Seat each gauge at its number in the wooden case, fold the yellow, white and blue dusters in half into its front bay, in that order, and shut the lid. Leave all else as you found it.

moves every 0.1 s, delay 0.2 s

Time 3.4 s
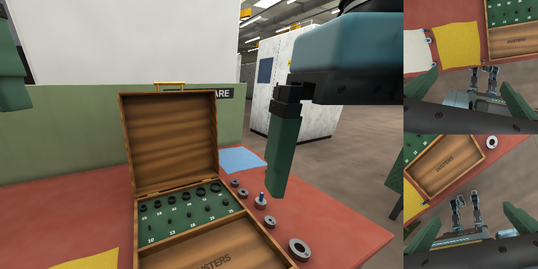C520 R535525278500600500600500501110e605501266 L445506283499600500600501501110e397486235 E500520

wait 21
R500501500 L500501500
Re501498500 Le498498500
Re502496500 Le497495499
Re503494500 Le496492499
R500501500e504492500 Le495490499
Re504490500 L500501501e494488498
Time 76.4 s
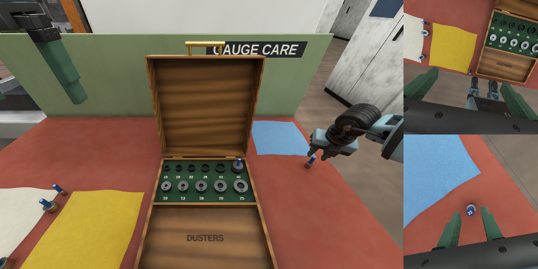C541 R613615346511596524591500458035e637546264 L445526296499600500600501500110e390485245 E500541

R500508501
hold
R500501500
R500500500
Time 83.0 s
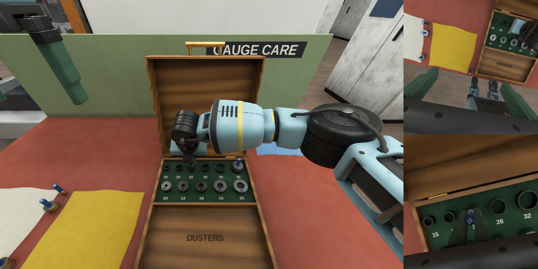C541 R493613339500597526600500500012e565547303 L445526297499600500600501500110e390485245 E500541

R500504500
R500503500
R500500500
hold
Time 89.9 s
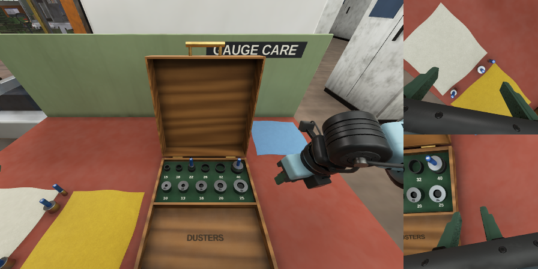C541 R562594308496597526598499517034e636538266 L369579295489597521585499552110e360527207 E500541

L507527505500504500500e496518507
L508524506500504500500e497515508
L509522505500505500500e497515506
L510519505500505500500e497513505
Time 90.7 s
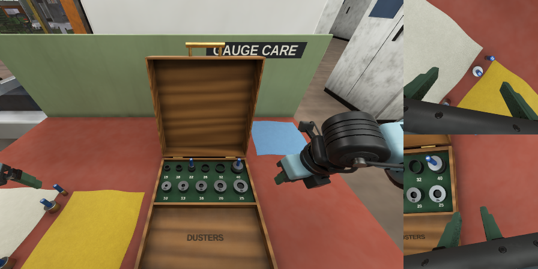C541 R562594308496597526598499517034e636538266 L376598299491597523592499540110e358539213 E500541

L506508503500503500500
L506507502500502500500
L504504502500502500500
L502503501
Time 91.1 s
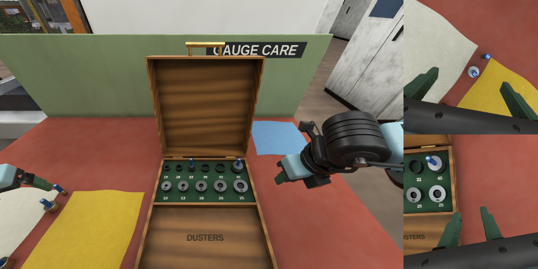C541 R562594308496597526598499517034e636538266 L379602301491597524594500535110e357542215 E500541

hold
hold
L501501500500500500488
L501503500
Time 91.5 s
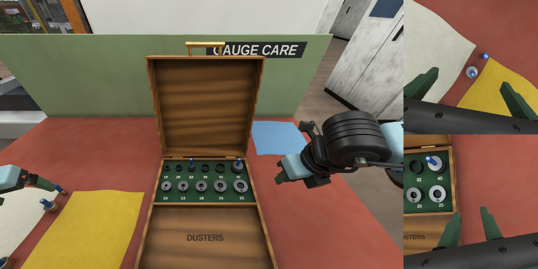C541 R562594308496596526598499517034e636538266 L380603301491597524594500534110e357542216 E500541

L501507501500500500471
L501512502
L501516502501500501463
L501517502
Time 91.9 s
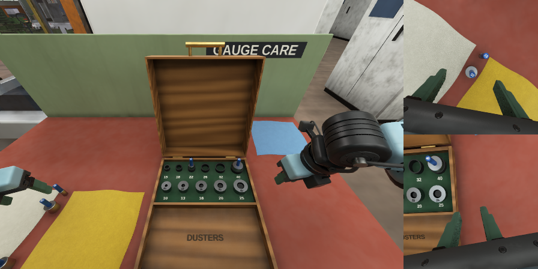C541 R562594308496596526598499517034e636538266 L380605301491597524594500534077e357542216 E500541

L501516502500500500477
L501516502
L501517502
L500516501
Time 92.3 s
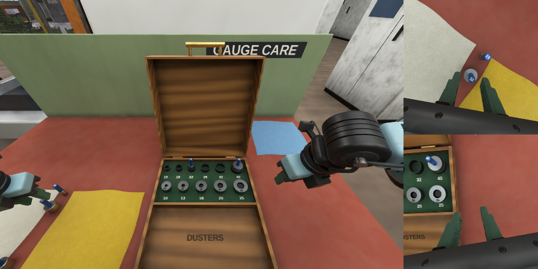C541 R562594308496596526598499517034e636538266 L381613303491597524594500534036e357544219 E500541

L500514501
L500510500
L500506500
L500503500
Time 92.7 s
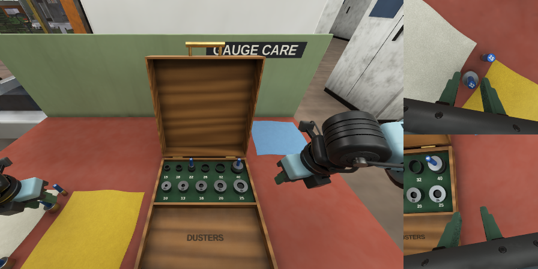C541 R562594308496596526598499517034e636538266 L381619303491597524594500534036e357545221 E500541

L500502500
hold
hold
hold
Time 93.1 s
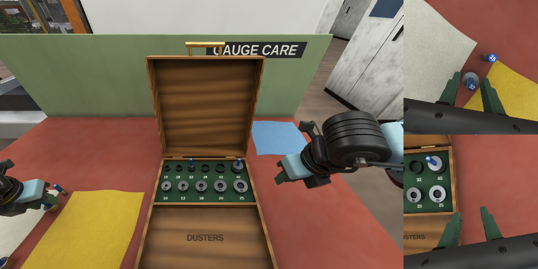C541 R562594308496596526598499517034e636538266 L381620303491597524594500534036e357545221 E500541

L500500500500500500464
hold
hold
hold
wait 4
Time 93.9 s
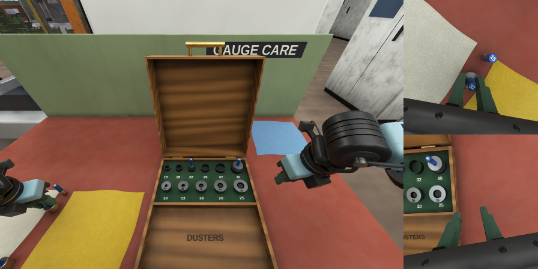C541 R562594308496596526598499517034e636538266 L381620303491597524594500534012e357545221 E500541

hold
hold
L500490500
L500479500
L501466501
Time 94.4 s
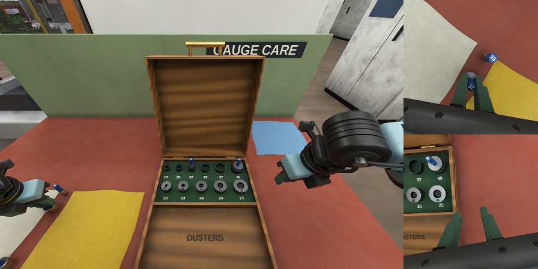C541 R562594308496597526598499517034e636538266 L381619303491597524594500534012e357545220 E500541

L505459502
L519466505500502500500
L533478508500504500500
L541490510500505500500
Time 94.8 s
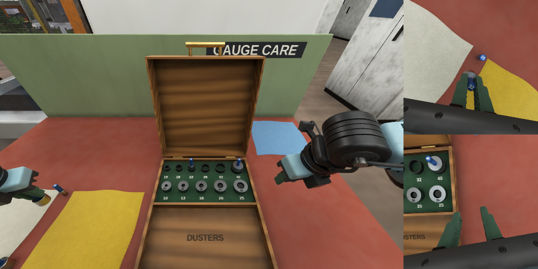C541 R562594308496596526598499517034e636538266 L384604304491597525594500533012e357544220 E500541

L544497511500506500500
L545500511500506500500
L545500511500505499500e509512539
L545500511500505499500
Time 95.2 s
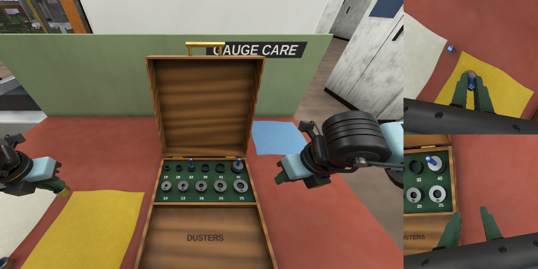C541 R562594308496597526598499517034e636538266 L403601308493597525597501525012e359550234 E500541

L545500511500505500500
L545500511500505500500
L545500511500506500500
L545500510500506499500
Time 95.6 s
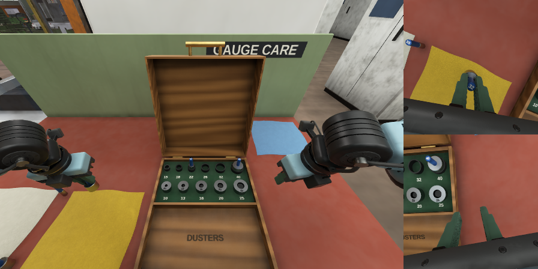C541 R562594308496596526598499517034e636538266 L420601313495597525598500519012e362554247 E500541

L545500510500505499500
L545500510500505500500e528506538
L546500508500505500500e530504537
L546499506501504500500
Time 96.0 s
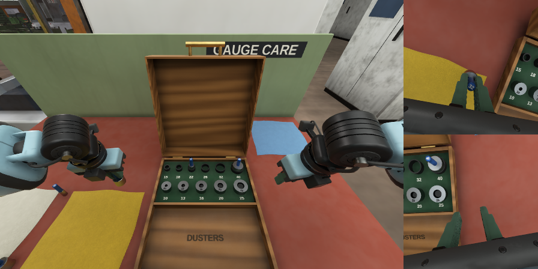C541 R562594308496596526598499517034e636538266 L442602318497597526600500510012e375560269 E500541

L546500505500504500500
L546499505500504500500
L545500504500504500500
L545500504500504499500
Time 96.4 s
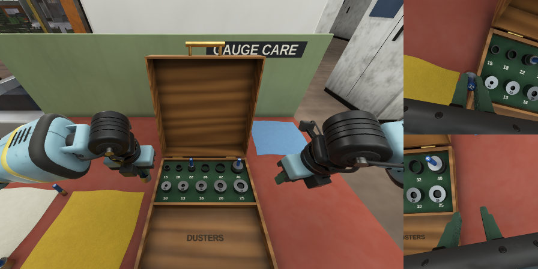C541 R562594308496596526598499517034e636538266 L462601320499597526600501504012e390562283 E500541

L546499504500503499500
L546499504501503500500
L546500504501504500500
L546500504500504500500
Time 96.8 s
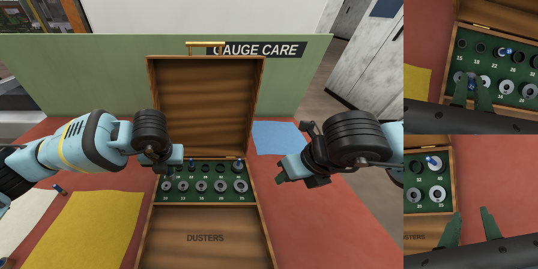C541 R562594308496596526598499517034e636538266 L482601322500596526600500498012e407563293 E500541

L545499505500504500500
L544499508500503499500
L543499513500503499500
L539500520
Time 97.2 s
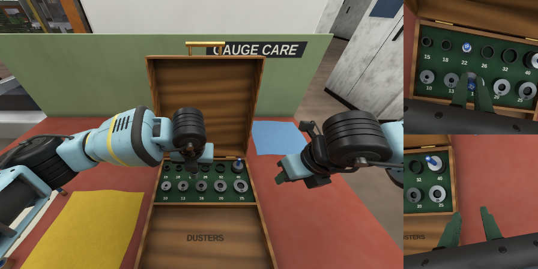C541 R562594308496596526598499517034e636538266 L502602325502597526600500493012e426562299 E500541

L535501526
L529505527501500500500
L523510524
R500500500 L512513515
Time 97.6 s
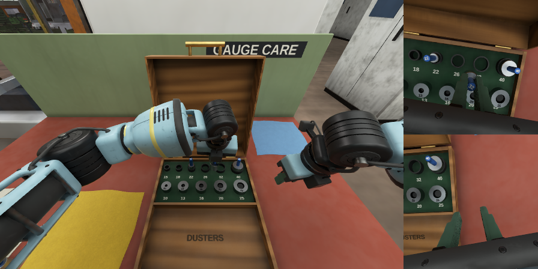C541 R562594308496596526598499517034e636538266 L517602334502597525600500491012e439561301 E500541

L503513506
L499509502
L499504501
hold
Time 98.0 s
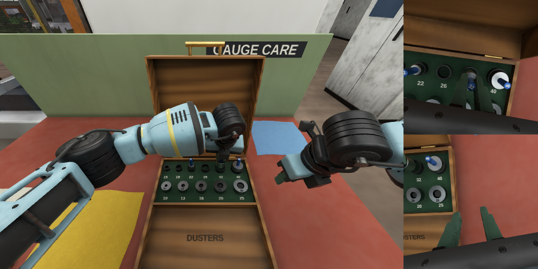C541 R562594308496596526598499517034e636538266 L521608339502597526600500491012e447561301 E500541

hold
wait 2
L500500500
L500501500
L501503500
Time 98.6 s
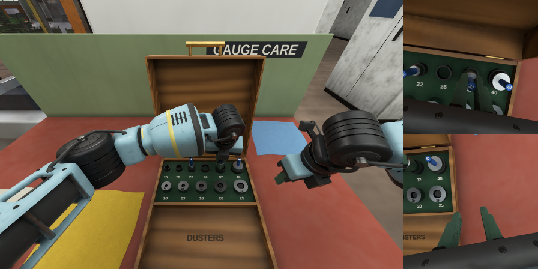C541 R562594308496596526598499517034e636538266 L521608339502597526600500491012e447562301 E500541

L501504501
L501505501
L500505500
L500504499
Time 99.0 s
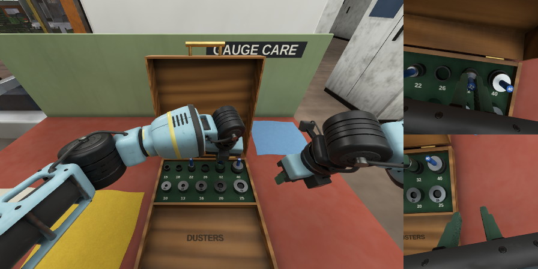C541 R562594308496596526598499517034e636538266 L522610340502597526600500491012e447563300 E500541

L500504499
L500506500
L500505500
L500504500
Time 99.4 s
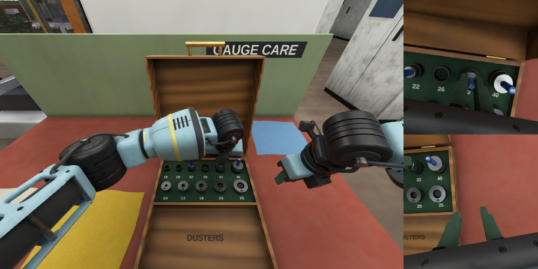C541 R562594308496596526598499517034e636538266 L522612339502597526600500491012e447564300 E500541

L500504500
L500504500
L500504500
L500500500
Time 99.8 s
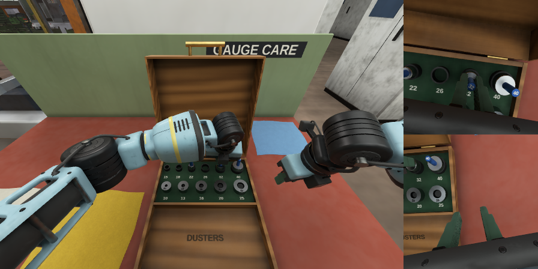C541 R562594308496596526598499517034e636538266 L522614340502596526600500491012e447565300 E500541

hold
hold
hold
hold
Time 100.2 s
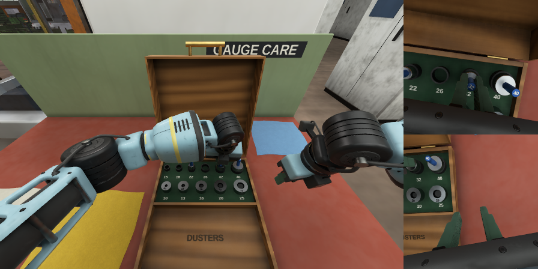C541 R562594308496596526598499517034e636538266 L522614339502596526600500491012e447565300 E500541

hold
L500500500500500500516
hold
hold
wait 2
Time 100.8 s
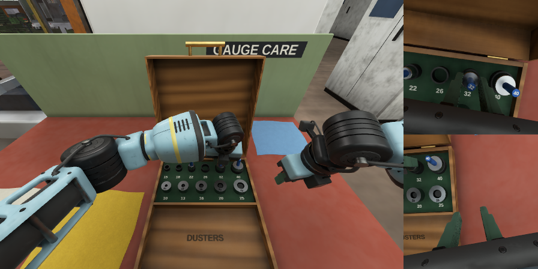C541 R562594308496596526598499517034e636538266 L522614339502596526600500491028e447565300 E500541

hold
L500490498
L499480495500500500503
L493470491499500500500
L485468488499499500500
L472477488499498500500
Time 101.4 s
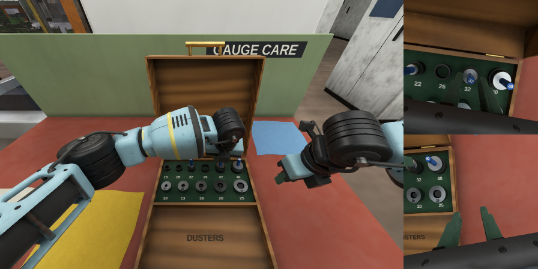C541 R562594308496596526598499517034e636538266 L520606337502597526600500491031e445561301 E500541

L460492489498497500500
L454499490499496500500
L454501490499496500500
L455501490498497500500
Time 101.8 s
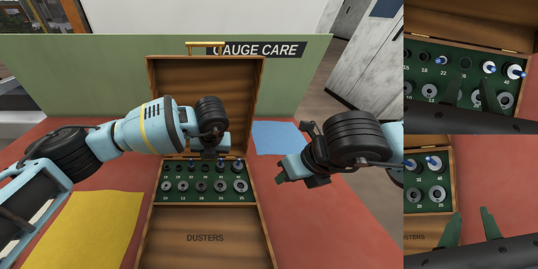C541 R562594308496596526598499517034e636538266 L507600333502597525600500495031e435559301 E500541

L454502490498497500500e459506488
L454502490499496500500
L454501490499496501500
L455501490498497501500
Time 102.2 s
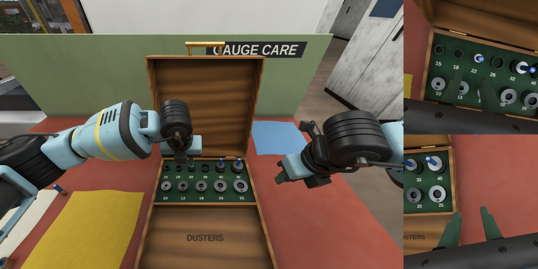C541 R562594308496596526598499517034e636538266 L485601328501597524600499501031e411562295 E500541

L455501490498497500503
L454501491499497500500
L454501491499497500500
L455501490499496500500
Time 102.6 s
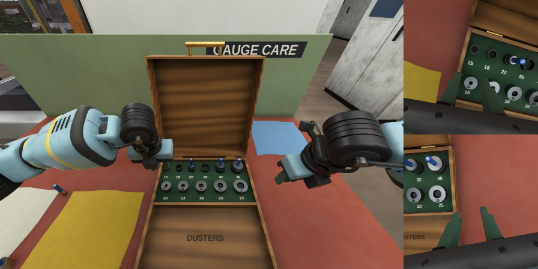C541 R562594308496596526598499517034e636538266 L465601323499598522600500505034e393561286 E500541

L455501490499496500500
L454501490499497500500
L454501490498497501500
L455501490498496501500
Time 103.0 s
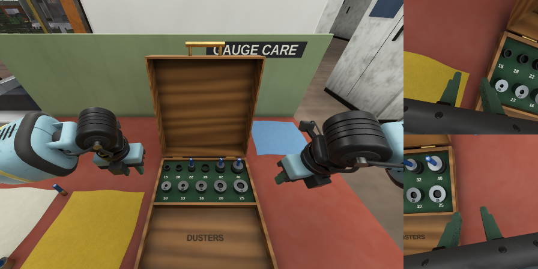C541 R562594308496596526598499517034e636538266 L447602319499598521599499510034e381560276 E500541

L455501489499496500500
L455501487499497500500
L456501484499497500500
L457501481499496500500
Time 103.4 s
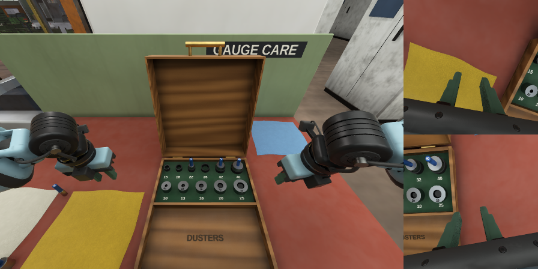C541 R562594308496596526598499517034e636538266 L425602314497598518599500516034e366556255 E500541

L459501478499496500500
L461501475
L463501473
L465501470
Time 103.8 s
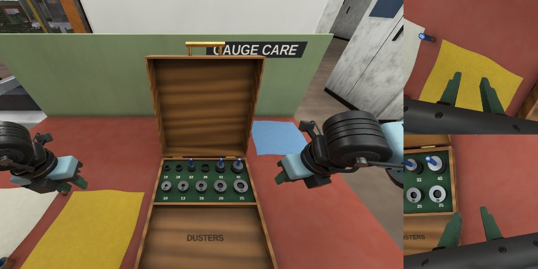C541 R562594308496596526598499517034e636538266 L407603304497599517598500521034e359550235 E500541

L467502467
L470502464
L472502463e505481449
L473501463e509483451
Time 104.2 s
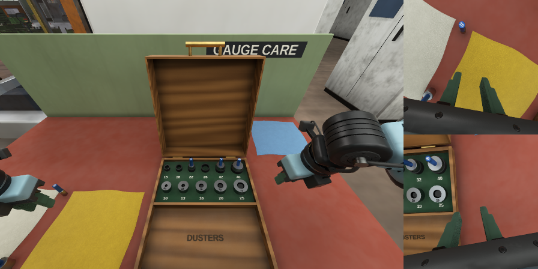C541 R562594308496596526598499517034e636538266 L392604290497599517598500520034e358540213 E500541

L474502462e512482450
L475506463500500501500
L478513466
L485524477
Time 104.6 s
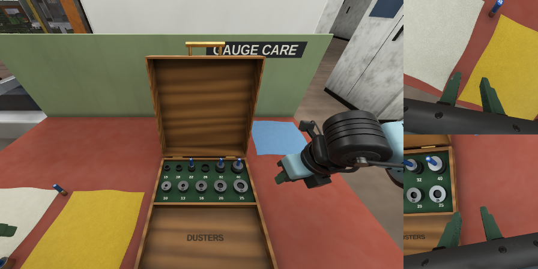C541 R562594308496596526598499517034e636538266 L382605276497598517598500520034e361535196 E500541

L493532488
L498528495
L500518499
L500509499e499505502
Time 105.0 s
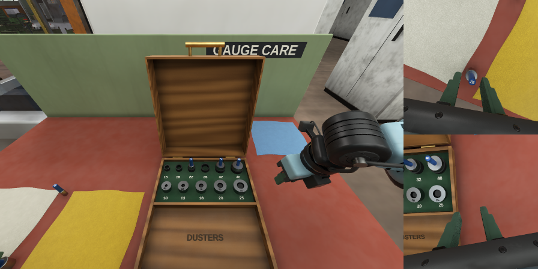C541 R562594308496597526598499517034e636538266 L377617267496599517598500520034e365531189 E500541

L500504500
L500501500
hold
hold
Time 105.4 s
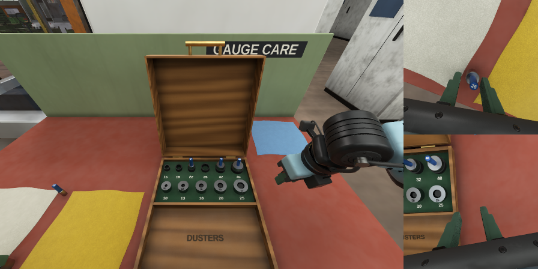C541 R562593308496596526598499517034e636538266 L377619266496599517598500520034e364531189 E500541

L501500500500500500494
L503500500500500500466
hold
hold
hold
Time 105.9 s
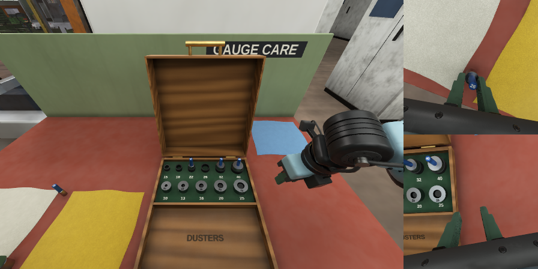C541 R562593308496596526598499517034e636538266 L378619266496599517598500520012e364531189 E500541

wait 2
L500490501
L501478502
L503466505
L506461510e501500497
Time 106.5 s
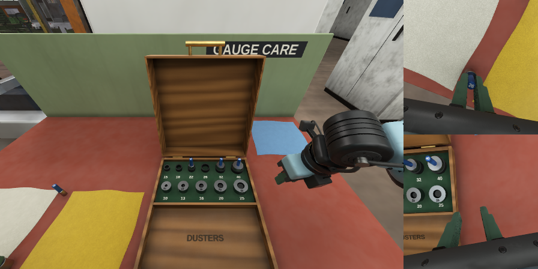C541 R562593308496597526598499517034e636538266 L378616267496599517598500520012e365530188 E500541

L513471521e493508515
L522485532e485514534
L526495538e483518545
L527499539e486520550
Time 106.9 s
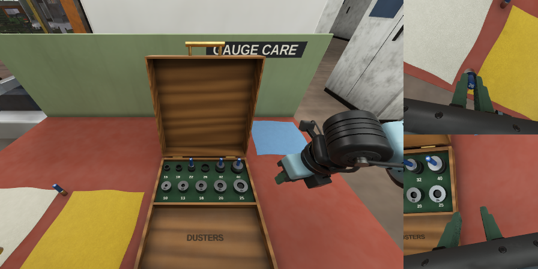C541 R562594308496596526598499517034e636538266 L382603273496599517598500520012e362533194 E500541

L528501538
L530500537
L532499535
L534500533
